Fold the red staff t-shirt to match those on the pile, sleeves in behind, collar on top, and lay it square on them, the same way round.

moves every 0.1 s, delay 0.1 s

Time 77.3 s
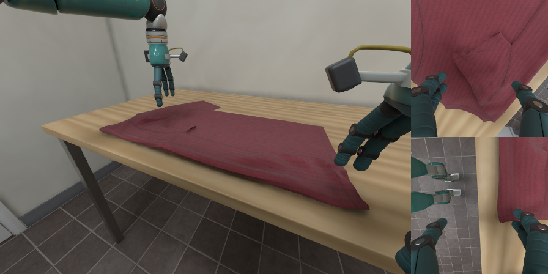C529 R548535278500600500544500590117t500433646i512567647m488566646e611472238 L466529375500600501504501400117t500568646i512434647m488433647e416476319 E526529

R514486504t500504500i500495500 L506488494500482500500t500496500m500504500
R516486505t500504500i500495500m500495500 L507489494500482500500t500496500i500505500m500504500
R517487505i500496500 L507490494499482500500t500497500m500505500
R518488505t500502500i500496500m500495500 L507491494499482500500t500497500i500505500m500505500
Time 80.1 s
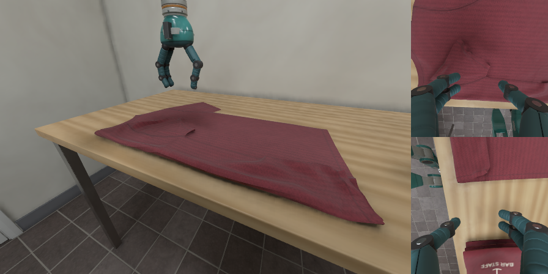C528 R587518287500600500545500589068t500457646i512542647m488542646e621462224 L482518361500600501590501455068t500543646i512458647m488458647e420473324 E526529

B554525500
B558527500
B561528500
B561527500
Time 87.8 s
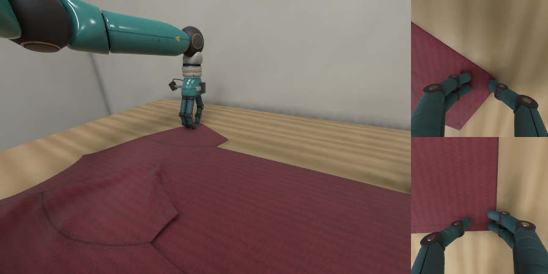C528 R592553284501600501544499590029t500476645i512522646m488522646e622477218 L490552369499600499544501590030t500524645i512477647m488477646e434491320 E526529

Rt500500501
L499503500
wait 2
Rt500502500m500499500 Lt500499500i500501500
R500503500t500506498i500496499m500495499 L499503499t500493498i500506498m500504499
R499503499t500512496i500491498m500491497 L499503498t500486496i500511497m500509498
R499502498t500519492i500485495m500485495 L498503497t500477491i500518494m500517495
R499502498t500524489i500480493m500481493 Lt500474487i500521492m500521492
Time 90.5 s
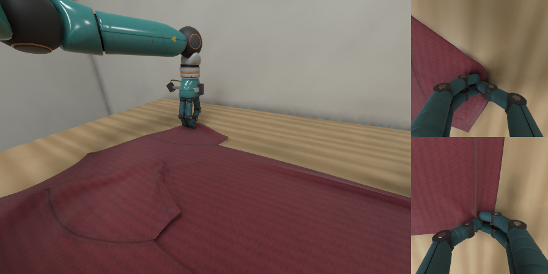C528 R591554282501600502544498590000t500496640i512508644m488508644e622477216 L488552366499600499544501590000t500504641i512492644m488493644e431491320 E526529

R499502498 L498497497
R499501497 L498493496t500481488i500520490
R499500497500500500500 L498488495m500517492
R499498497 L497485494
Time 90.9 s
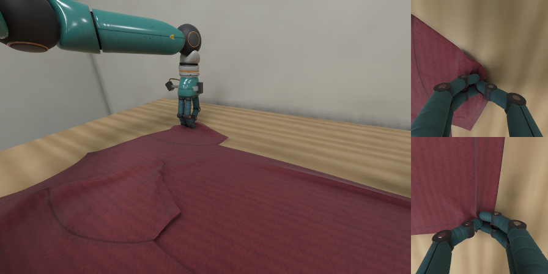C529 R591553281501600501544498590000t500496640i512508644m488508644e623477216 L488551364499600499544502590000t500503641i512492645m488493644e429490320 E526529

R499496497501500500500i500483492m500482491 L495483492501500499500
R498495497 L495482490502500499500t500480488m500517491
R498496496502500499500 L494482489502500499500
R498496496502500499500t500519489m500482491 L494482488502500499500
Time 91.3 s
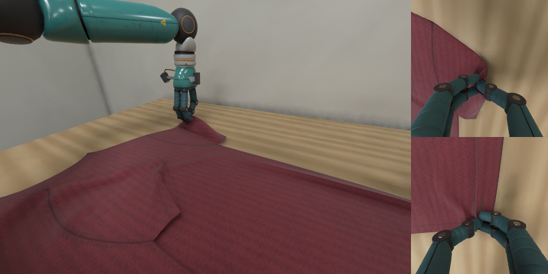C529 R590552280502600503544497590000t500496641i512507644m488507644e623476214 L486544361500600500544500590000t500503641i512492645m488493644e424487319 E526529

R498496496503500499500i500483492 L493482486502500499500
R498496495503500499500i500482491 L493482485503500498500i500521489
R498496495503501499500t500519488m500481491 L492483485503500498500
R497496495503500498500 L492483484503500498500
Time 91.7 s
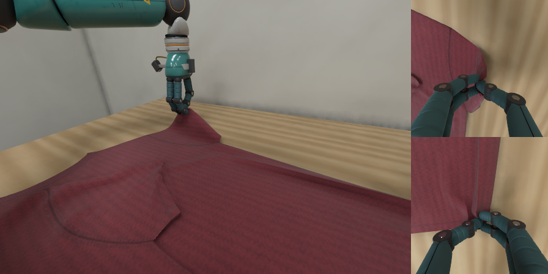C529 R589550278504600507544492589000t500496641i512507644m488507645e624474211 L482535354503600505544494589000t500503641i512492645m488493644e413483318 E526529

R497496494504500498500t500520488m500481490 L492484483504500498500
R498497494505500498500m500481490 L492485483505500498500
R497497494505500498500 L491486482505500498500
R497497494505500498500i500481491 L490486481505500497500
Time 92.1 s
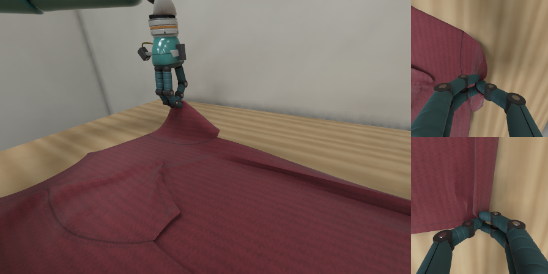C529 R588548276506599513544486589000t500497641i512507644m488507645e625473208 L479529348505599511544488589000t500503641i512492645m488493644e407480315 E526529

R497497494505500498500 L490487481505500497500
R497497494506500497500t500520487i500481490m500480490 L490487481506500497500
R497497493506500497500i500481490 L490488480507500497500
R497498493506500497500t500521487 L491489480507500496500
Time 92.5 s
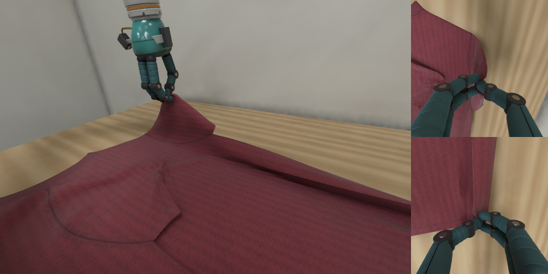C529 R587547274510597521543477587000t500496641i512507645m488507645e626472204 L475523340510598519543478587000t500503641i512492645m488493644e398475311 E526529

R497498494506500497500 L491492481506500497500
R497499495506500498500 L492493484506500497500
R497499496505500498500m500480489 L493495487505500497500
R498499497504500498500i500480490 L494496489504500498500
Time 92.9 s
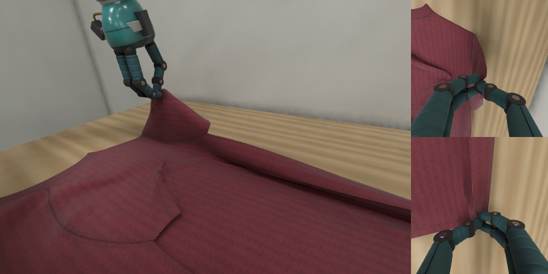C529 R586546271515594530542466584000t500497642i512507645m488507645e627473200 L471519331515594530542466584000t500503641i512492645m488493644e388468304 E526529

R499499497503500499500 L496497492503500499500
R499500498502501499500 L498498494502500499500
R500500499
hold
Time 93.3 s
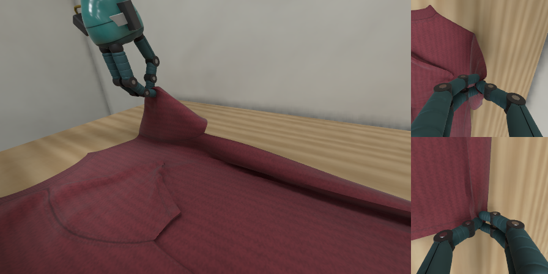C529 R586545270517593534542462583000t500496642i512507645m488507645e627473199 L470518328517593534541462583000t500503641i512492645m488493644e385466302 E526529

hold
hold
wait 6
B499500500
R500500501 L500500501
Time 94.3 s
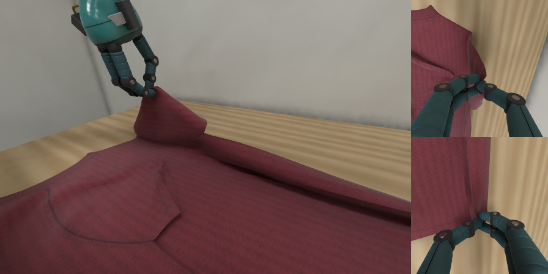C529 R586545270517592534542462583000t500496642i512507645m488507645e627473199 L470518328517593534541462583000t500503641i512492645m488493644e385466302 E526529

R501500502 L501500502 B498500500
R502500504 L502500504 B496500500
R502500505 L502500504 B495500500
R502500504 L501500504 B495500500
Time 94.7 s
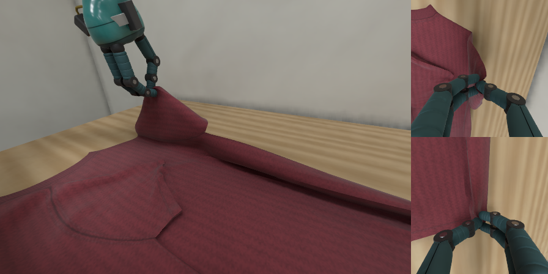C529 R586545271517593534542462583000t500496642i512507645m488507645e627473200 L470518329517593534541462583000t500503641i512492645m488493644e386466302 E526529

R503500505 L502500506 B494500500
R503501507e500497503 L503501507 B492500500
R503500508 L504500507 B491500500
R504500508 L504500507 B491500500
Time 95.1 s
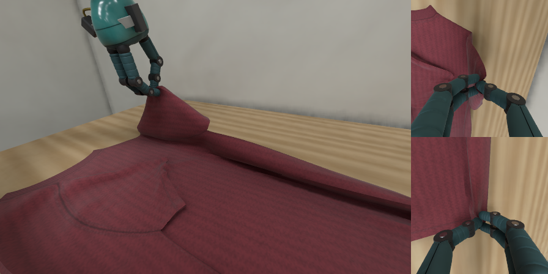C529 R587545275517592534542462582000t500496642i512507645m488507645e626473202 L471518332517593534541462583000t500503641i512492645m488493644e388468304 E526529

R505501509 L504500509 B490500500
R505500510 L505500511 B489500500
R505499510 L505500511 B489500500
R505500511 L505500511 B488500500
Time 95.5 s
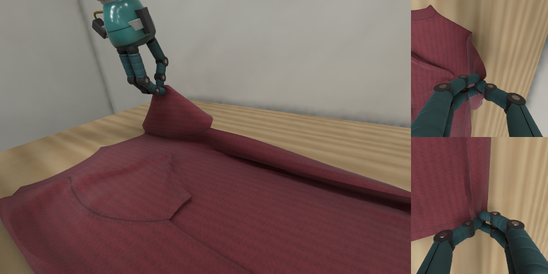C529 R589545278517593534542462583000t500496642i512507645m488507645e626473203 L473518336517593534541462583000t500503641i512492645m488493644e390470306 E526529

R506501512 L506500512 B487500500
R506500513 L506500512 B486500500
R506499513 L506500512 B485500500
R507500513 L506500513 B485500500
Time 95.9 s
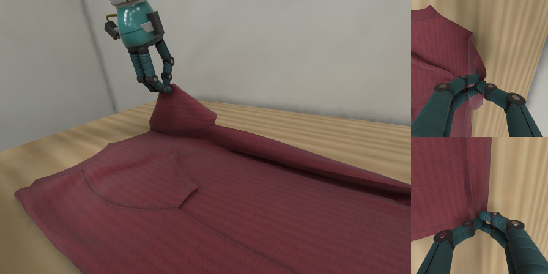C529 R592545283517593534542462583000t500496642i512507645m488507645e626474206 L476518341517593534541462583000t500503641i512492645m488493644e393472308 E526529

R507500514 L507500514 B485500500
R507500515 L507501515 B484500500
R507500515 L507501515 B483500500
R507500515501500499500 L507500514 B483500500
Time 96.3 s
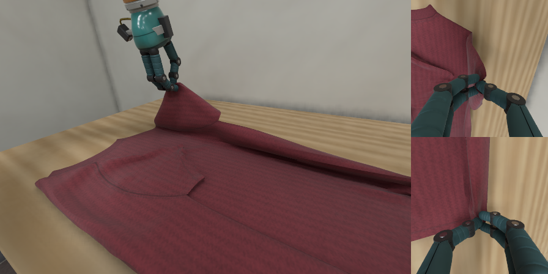C529 R595546289517593534542462583000t500496642i512507645m488507645e625475209 L479518347517593534541462583000t500503641i512492645m488493644e397474311 E526529

R507500515 L507499515 B483500500
R508500516 L508500516 B483500500
R508500516e497498509 L508501516 B483500500
R508500516 L507501515 B483500500
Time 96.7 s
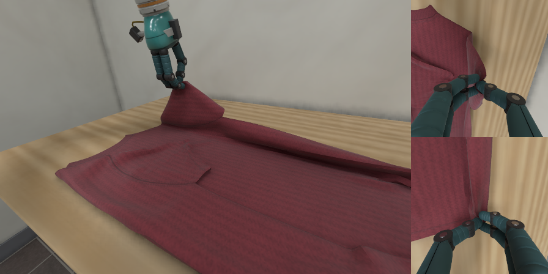C529 R598546296517592534542462582000t500496642i512507645m488507645e624476213 L482518354517593534541462583000t500503641i512492645m488493644e401476313 E526529

R508499516 L508500515 B482500500
R507501515 L508500515 B482500500
R508500516 L508500515 B483500500
R508500516 L507500516 B483500500
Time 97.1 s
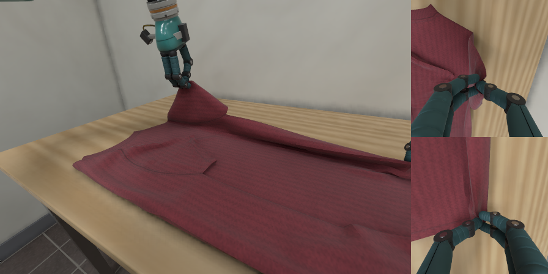C529 R602546303517592534542462582000t500496642i512507645m488507645e623476217 L486518360517592534541462583000t500503641i512492645m488493644e407478316 E526529

R507500516 L507501516 B483500500
R507499515 L507500515 B483500500
R507499514 L507500514 B484500500
R507500514 L507501514 B484500500
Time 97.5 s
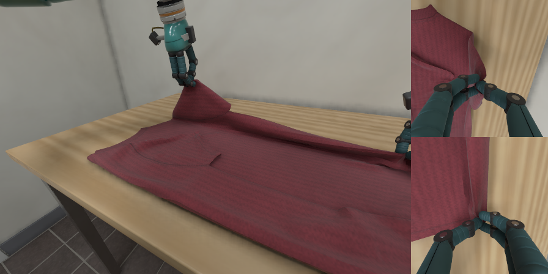C529 R605546309517592534542462582000t500496642i512507645m488507645e621477221 L489518367517592534541462583000t500503641i512492645m488493644e412479318 E526529

R507501515 L507501514 B484500500
R507500514 L507500513 B485500500
R506499513 L506500512 B486500500
R506500513 L506500513 B486500500
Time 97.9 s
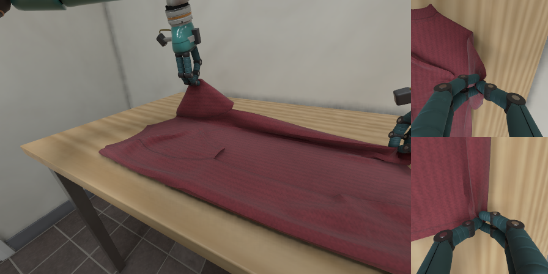C529 R608546315517592534542462582000t500496642i512507645m488507645e619478225 L492518373517592534541462583000t500503641i512492645m488493644e417480319 E526529

R506500512 L506500512 B487500500
R505500511 L506501511 B487500500
R505500511 L505500510 B488500500
R505501510 L505500510 B489500500
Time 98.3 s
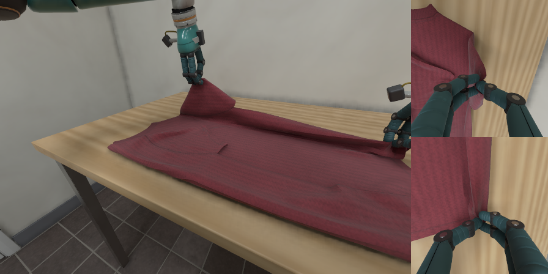C529 R610546320517592534542462582000t500496642i512507645m488507645e617479229 L494519378517592534541462583000t500503641i512492645m488493644e421480321 E526529

R505500509e496497507 L504500510 B490500500
R504500509 L504501509 B491500500
R504499508 L504500507 B491500500
R504500506 L503500506 B492500500
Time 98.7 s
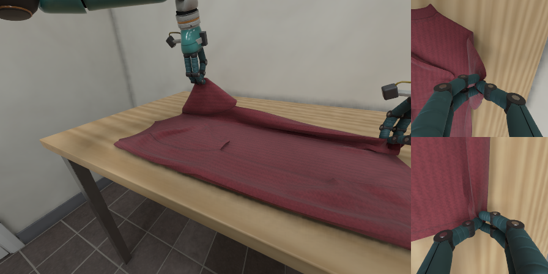C529 R612546324517592534542462582000t500496642i512507645m488507645e615479232 L496518382517592534541462583000t500503641i512492645m488493644e425480321 E526529

R503500505 L503500506 B493500500
R502500506 L503500505 B495500500
R502500505 L502501504 B496500500
R502500504 L501501504 B496500500
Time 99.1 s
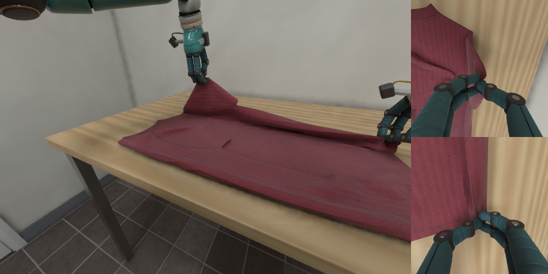C529 R613546326517592534542462582000t500496642i512507645m488507645e613479234 L497518384517592535541461583000t500503641i512492645m488493644e428479322 E526529

L501500503
R500500501 B498500500
hold
hold
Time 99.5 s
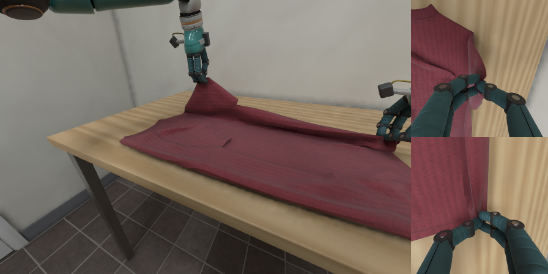C529 R614546327517592534542462582000t500496642i512507645m488507645e613479234 L498518385517592535541461583000t500503641i512492645m488493644e429479322 E526529

hold
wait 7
L499500498
R499500499501500500500 L498501496501500500500
R499500498 L496502493502500499500
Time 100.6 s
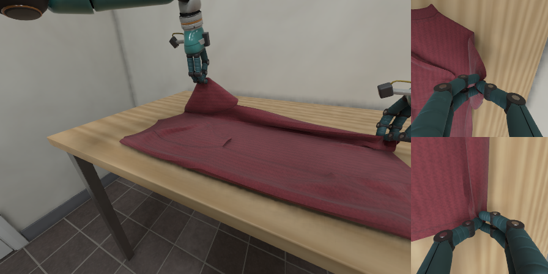C529 R614546327517592534542462582000t500496642i512507645m488507645e613479234 L498518384517592535541461583000t500503641i512492645m488493644e428479321 E526529

R499501497502500499500 L495503491503500498500
R498501496502500499500 L494503489503500498500
R498501496502500499500 L493504486503500498500
R498501496503500498500 L492506484504500498500
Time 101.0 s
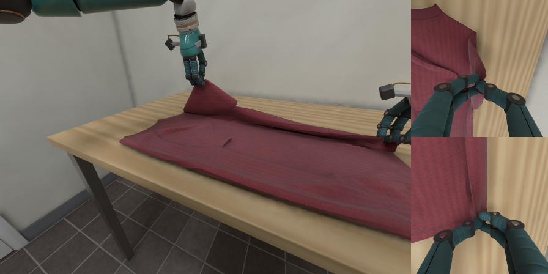C529 R613546326518591537541459581000t500496642i512507645m488507645e614480232 L495520380519590539540457581000t500503641i512492645m488493644e422481320 E526529

R498501495504500498500 L491507482505500498500
R497501494504500498500 L491508481505500498500
R497502494503500499500 L491509481504500498500
R498503495503500499500 L491510482504500498500
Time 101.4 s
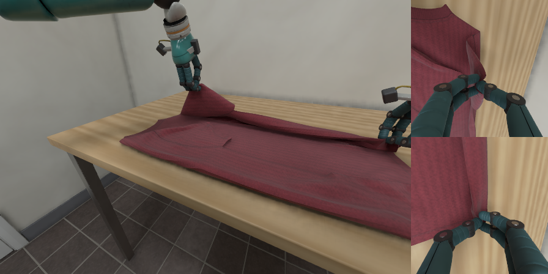C529 R612546324521588542540453579000t500496642i512507645m488507645e616480229 L492523373522587545539450577000t500503641i512492645m488493644e412483317 E526529

R498502496504500498500 L491510483505500497500
R497501495504499498500 L491511483505500497500
R497502495503499498500 L492512483505500498500
R498502495503500498500 L492512484505499498500
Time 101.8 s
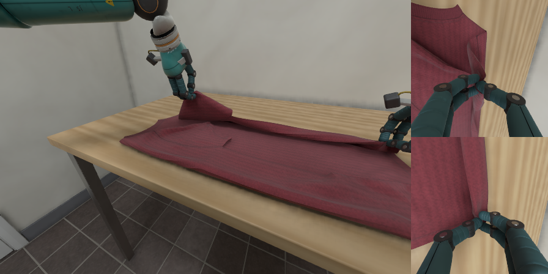C529 R611547322523586546538448577000t500496642i512507645m488507645e618481226 L488528365525582551537443574000t500503641i512492645m488493644e403485313 E526529

R498502496504500499500 L492513484505499498500
R498502496504500499500 L492513485505500497500
R498502496504500498500 L493514485505500497500
R498502496504500498500 L494514487505500498500
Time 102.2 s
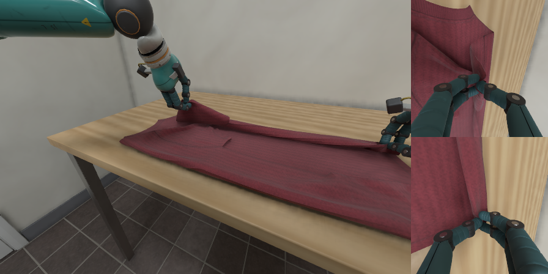C529 R610548321525582551537443574000t500496642i512507645m488507645e619482223 L485533359528577557534436569000t500503641i512492645m488493644e396487308 E526529

R498503497503500498500 L494514487505500498500
R498503497503500498500 L494514488505500498500
R498503497504500499500 L495515490505500498500
R499502497504500499500 L496514492504500498500e493506493
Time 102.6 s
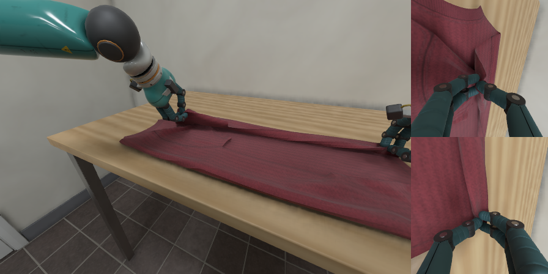C529 R610549319528579555535439571000t500496642i512507645m488507645e620484220 L482539354531572563532430564000t500503641i512492645m488493644e392490304 E526529

R499502498503500499500 L497512493504500498500
R499501499502500499500 L497510495503500498500
R499501499502500499500m500480489 L497509495502500499500
L498506496502500499500
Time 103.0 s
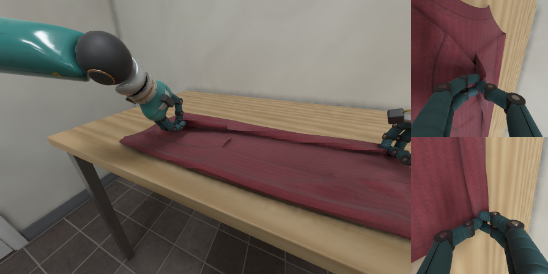C529 R609550319529576558534435568000t500496642i512507645m488507645e620485219 L481544351533568566530426561000t500503641i512492645m488493644e389493301 E526529

R500501499 L499504497
L500502499501500500500m500518491
hold
hold
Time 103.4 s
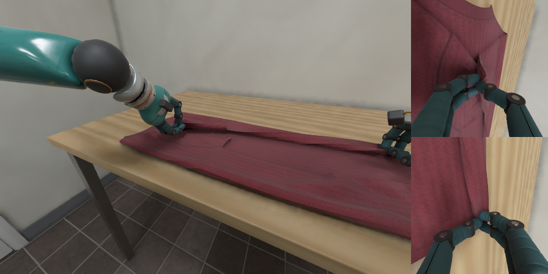C529 R609550318529575559534434567000t500496642i512507645m488507645e620486218 L481546350533566567529425559000t500503641i512492645m488493645e388495300 E526529

hold
Lt500480487
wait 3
R500500499 L499500499499500500500
R499500497 L498501498498500501500
R498500495500500499500e502497498 L498501496497500502500
R497500494e502497497 L498502495496500502500
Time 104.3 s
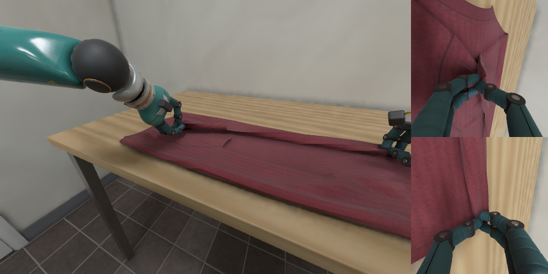C529 R609550317529575559534434567000t500496642i512507645m488507645e621485217 L480546349533568566530426561000t500503641i512492645m488493645e388494300 E526529

R497500494e502498496 L497502494495500502500
R497500493 L497501494495500502500
R496501492 L497502494495500502500
R497500493 L497502495496500502500
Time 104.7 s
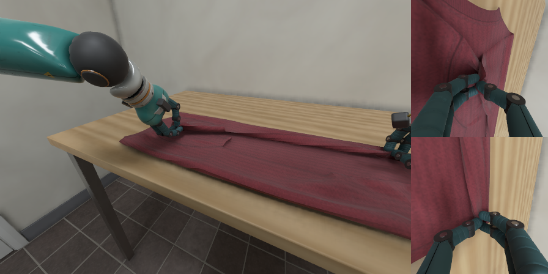C529 R608550315530575559533434567000t500496642i512507645m488507645e621485216 L479547347531572562532431565000t500503641i512492645m488493645e388493301 E526529

R498500495501499500500 L498501496497500502500
R499500497 L498501497497500501500
R499500498500500500500
hold
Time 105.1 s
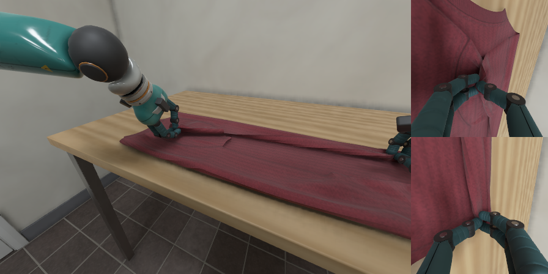C529 R607550313530575560533433567000t500496642i512507645m488507645e622485214 L478547345529576558534435569000t500503641i512492645m488493645e388491301 E526529

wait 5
Rt500515491i500486493m500486493 Lt500486492i500516492m500512493
Rt500501499i500498498m500498498 Lt500501500i500503498m500501499
Rt500489503i500508501m500508501 Lt500512504i500494501m500492502
Rt500486504i500510502m500509502 Lt500515504i500492501m500490502
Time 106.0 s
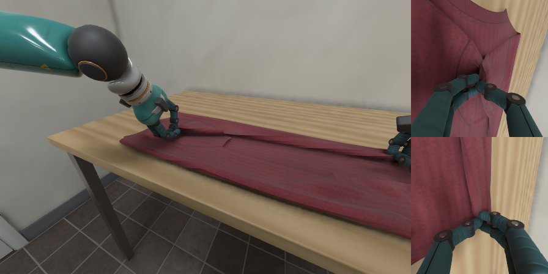C529 R607550313530575559533434567000t500496642i512507645m488507645e622485215 L478547345529576558534436569000t500503641i512492645m488493645e388491301 E526529

Rt500485504i500510502m500510502 Lt500515505i500491502m500490502
Rt500493502i500505501m500505501 Lt500507502i500495501m500495501
Rt500498500 Lt500502500m500499500
Rt500501500 Lt500499500
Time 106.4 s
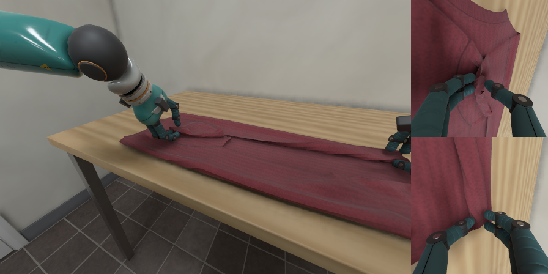C529 R607550313530575559533434567018t500482646i512516647m488516647e622485215 L478547345529576558534436569017t500518646i512484647m488483647e388491301 E526529

R500499500i500499500 L500499500
Rt500498500i500502500m500502500 L500498500t500502500i500498500m500498500
R500498501
R500497500t500497500i500503500m500503500 L500498500t500503500i500497500m500497500
R500497499499500501500t500497500i500504500m500504500 L500497499499500501500t500503500i500496500m500496500
